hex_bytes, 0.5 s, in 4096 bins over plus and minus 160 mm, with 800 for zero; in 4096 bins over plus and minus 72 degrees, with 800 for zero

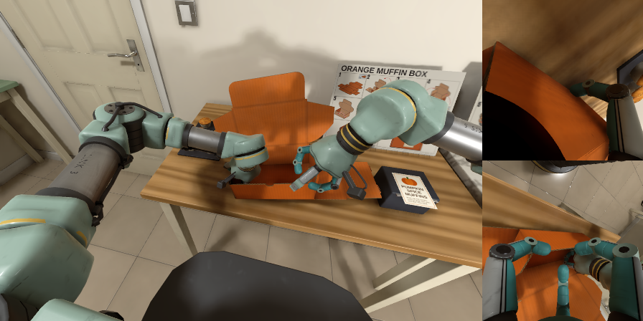R 146 378 315, -41 90 11, -87 -43 26, 39, tips 0 -28 133, 25 14 133, -21 13 131. L 5 514 456, -6 89 46, -94 -21 28, 12, tips 0 21 133, -5 0 126, -12 -9 131. Base. Head 14 44. Camera 522, 0 70 72, 100 0 0

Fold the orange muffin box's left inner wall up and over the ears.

5406DD753A9B8E77ABB828008008008008008007EF7FC807800800800800800800FFF800800800800800800800800800800800800800800
